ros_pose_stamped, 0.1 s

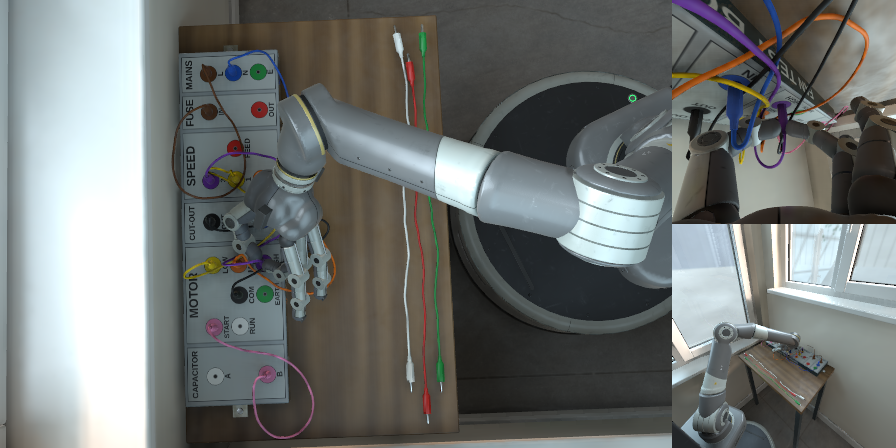R 693 -126 67, 55 43 -72, -48 86 15, 4, tips 0 -16 158, 30 95 176, 0 12 160, -30 95 176. Base. Camera 614 12 1373, -4 -11 -99, -90 43 -1
pose: {position: {x: 0.6933, y: -0.1264, z: 0.0670}, orientation: {x: -0.208, y: 0.903, z: 0.159, w: 0.341}}
gripper: {position: 0.0045}
thumb: {thumb_x: 0.0000, thumb_y: -0.0161, thumb_z: 0.1583}
index: {index_x: 0.0303, index_y: 0.0952, index_z: 0.1758}
middle: {middle_x: 0.0000, middle_y: 0.0117, middle_z: 0.1603}
ring: {ring_x: -0.0303, ring_y: 0.0954, ring_z: 0.1758}
base: {forward: 0.0000, left: 0.0000, turn_left: 0.000}

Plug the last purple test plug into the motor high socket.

pose: {position: {x: 0.6926, y: -0.1239, z: 0.0666}, orientation: {x: -0.206, y: 0.903, z: 0.164, w: 0.341}}
gripper: {position: 0.0000}
thumb: {thumb_x: 0.0000, thumb_y: -0.0131, thumb_z: 0.1548}
index: {index_x: 0.0303, index_y: 0.1145, index_z: 0.1652}
middle: {middle_x: 0.0000, middle_y: 0.0072, middle_z: 0.1552}
ring: {ring_x: -0.0303, ring_y: 0.1157, ring_z: 0.1642}
